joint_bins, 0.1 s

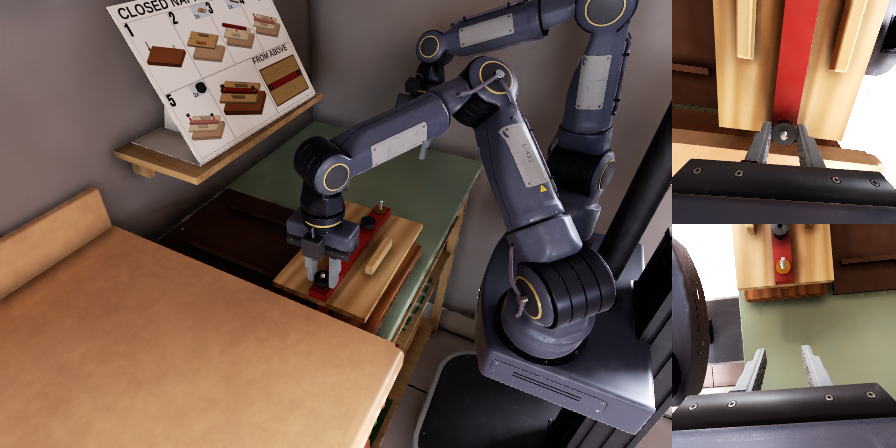R joints -66 26 -68 103 26 68 -98, 412 -104 187, 1 34 -94, 100 -2 1, 44. L joints -48 65 -105 101 -128 -81 33, 429 299 128, 0 0 -100, -100 -2 0, 31. Torso joints 438. Base. Camera 161 797 680, 35 -71 -61, -89 -45 1

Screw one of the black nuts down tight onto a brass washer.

128 128 128 128 128 128 128 102 127 124 131 128 124 131 110 60 128 128 128 128
